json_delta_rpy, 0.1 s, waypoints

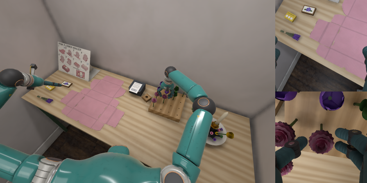R 610 -256 146, 0 0 -100, -7 -100 0, 42, tips 0 -30 145, 12 29 147, -12 29 146. L 457 465 386, 60 23 -77, 8 -97 -23, 126, tips 0 75 145, 12 -74 147, -12 -74 147. Base. Camera 6 -117 898, 64 7 -76, 9 -100 -2

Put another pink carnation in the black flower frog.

{"right": {"position": {"x": 0.0, "y": -0.2, "z": 0.3}, "rotation": {"roll": -0.7, "pitch": 0.0, "yaw": 0.5}, "thumb": {"thumb_x": 0.0, "thumb_y": -0.3, "thumb_z": 0.1}, "index": {"index_x": 0.0, "index_y": 0.1, "index_z": 0.3}, "middle": {"middle_x": 0.0, "middle_y": 0.1, "middle_z": 0.4}}, "left": {"position": {"x": -0.4, "y": 0.2, "z": 0.6}, "rotation": {"roll": -0.1, "pitch": -0.7, "yaw": 0.0}}, "base": {"forward": 0.3, "left": 0.2, "turn_left": 0.0}}
